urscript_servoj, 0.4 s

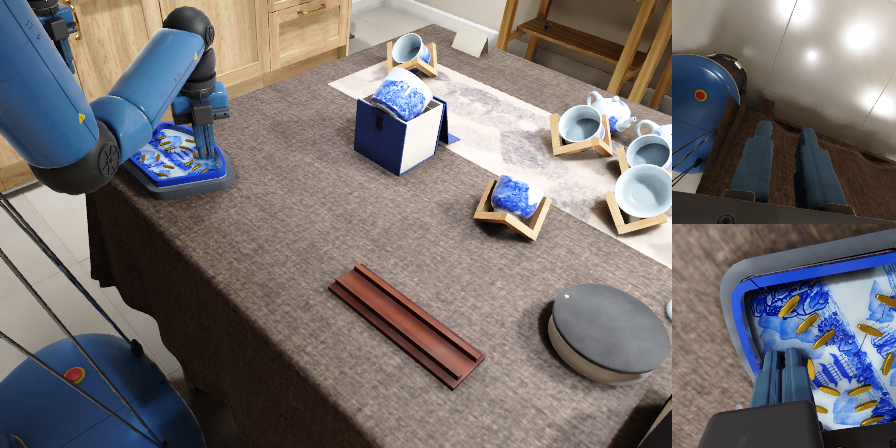R joints -34 11 90 0 -101 147, 431 18 814, 0 0 -100, -92 39 0, 5. L joints 36 -6 117 0 -111 -114, 331 399 858, 0 0 -100, 98 21 0, 22. Torso joints 700. Base. Camera 22 -744 1383, 53 53 -66, 73 -68 4
servoj([-0.5869, 0.1838, 1.5785, 0.0004, -1.7606, 2.5600]) # right
rq_move(242) # right
servoj([0.6329, -0.0965, 2.0424, 0.0020, -1.9453, -1.9891]) # left
rq_move(195) # left
set_torso([0.700])
set_base([0.000, 0.000, 0.0000])

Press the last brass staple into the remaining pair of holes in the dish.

servoj([-0.5879, 0.1843, 1.5765, 0.0004, -1.7585, 2.5611]) # right
rq_move(201) # right
set_base([0.000, 0.000, 0.0001])
